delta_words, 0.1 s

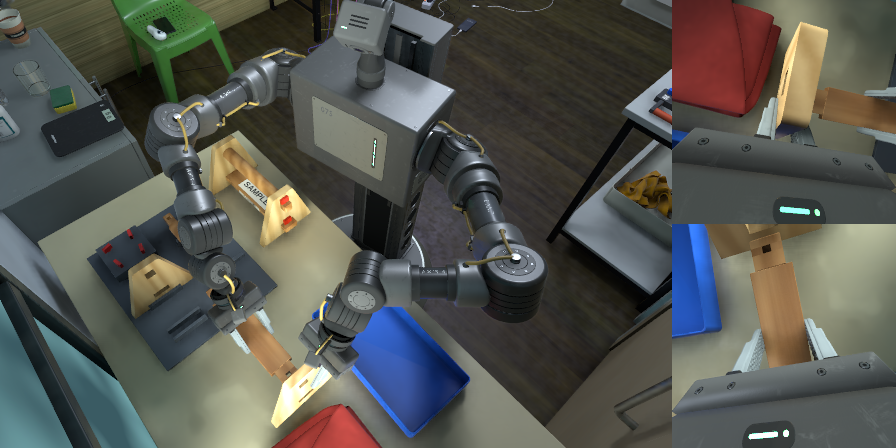R -178 1008 384, 34 86 -37, -73 0 -68, 55. L -52 968 287, -36 87 -34, -68 0 73, 18. Base. Camera 1880, 0 83 56, 100 0 0

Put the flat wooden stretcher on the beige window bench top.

R right 4 up 1 near 4 close 10 L up 1 tipaway 0 close 16 B500500500
